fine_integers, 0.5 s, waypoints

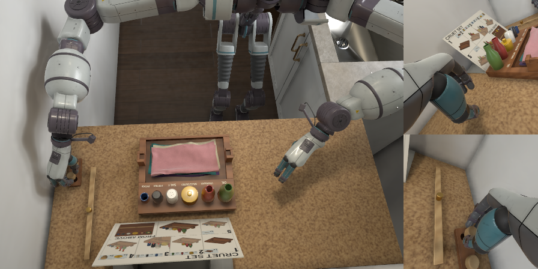R 704 -734 63, 2 1 -100, 88 -47 1, 18, tips 21 37 153, 30 75 155, 6 76 155. L 710 40 132, 23 -19 -95, -72 62 -30, 40, tips 21 -28 153, 30 -88 155, 6 -88 154. Base. Camera 1051 -296 1214, -41 4 -91, 2 100 3
70357,-73421,6337,-26945,-16095,-326,1785,2137,3717,15309,3002,7526,15467,613,7558,15454,70977,4042,13219,-12434,27063,-4135,3963,2101,-2816,15296,2975,-8823,15470,601,-8814,15415,0,0,0

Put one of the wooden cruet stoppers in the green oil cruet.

71306,-67751,14206,-26157,-17441,-269,297,2330,5472,14774,2976,6318,15080,659,6906,15214,70974,4044,13209,-12435,27065,-4136,3977,2118,-2849,15298,2972,-8744,15468,604,-8779,15412,-20,1,2
